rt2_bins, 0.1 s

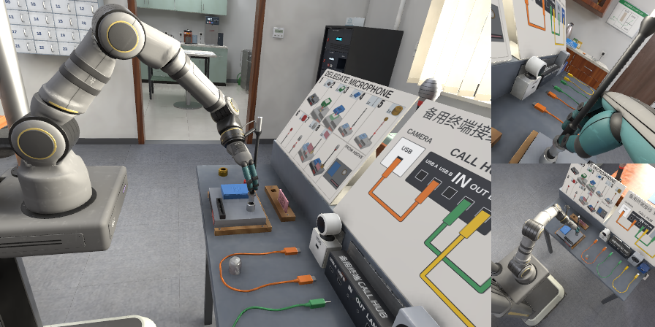R 507 -23 908, 28 -21 -94, -7 -98 20, 5, tips 13 32 104, 20 50 105, 5 49 105. Base. Camera 331 -648 1266, 22 88 -42, 98 -20 8

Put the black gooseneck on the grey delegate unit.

0 128 128 126 128 128 128 255 128 128 128 128 128 128 128 128 128 128 128 128
